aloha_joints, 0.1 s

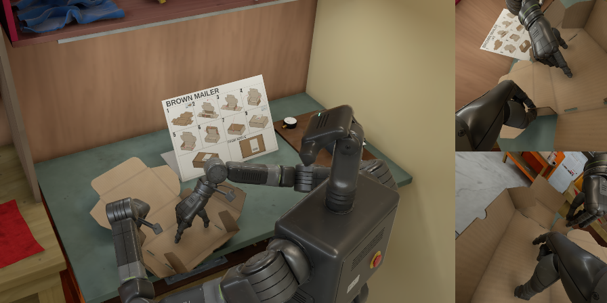R joints 52 21 -56 84 71 -69 -34, 478 -4 863, 0 0 -100, 17 99 0, 69, tips 16 -10 122, 16 104 124, 6 43 74, -9 40 66, -21 39 59. L joints 48 31 -38 87 65 -67 -42, 568 141 928, 28 1 -96, -36 93 -10, 0, tips 14 -40 123, 17 -51 125, 7 -44 71, -9 -40 63, -21 -39 57. Torso joints 327. Base. Camera -401 859 2097, 52 -61 -59, -75 -67 3
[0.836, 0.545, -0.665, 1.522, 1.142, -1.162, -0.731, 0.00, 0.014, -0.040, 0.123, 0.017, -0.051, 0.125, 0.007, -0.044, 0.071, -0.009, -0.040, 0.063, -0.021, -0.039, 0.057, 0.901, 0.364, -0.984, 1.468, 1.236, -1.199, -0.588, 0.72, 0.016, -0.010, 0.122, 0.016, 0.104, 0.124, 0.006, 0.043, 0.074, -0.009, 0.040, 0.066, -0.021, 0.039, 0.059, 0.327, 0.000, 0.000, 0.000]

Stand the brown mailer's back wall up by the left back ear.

[0.680, 0.621, -0.647, 1.762, 0.997, -1.003, -0.678, 0.00, 0.019, -0.059, 0.115, 0.021, -0.030, 0.115, 0.007, -0.044, 0.069, -0.010, -0.040, 0.061, -0.021, -0.040, 0.055, 0.898, 0.356, -1.007, 1.448, 1.210, -1.209, -0.578, 0.56, 0.016, -0.008, 0.122, 0.017, 0.091, 0.127, 0.006, 0.043, 0.074, -0.010, 0.041, 0.065, -0.021, 0.039, 0.059, 0.327, 0.000, 0.000, 0.000]
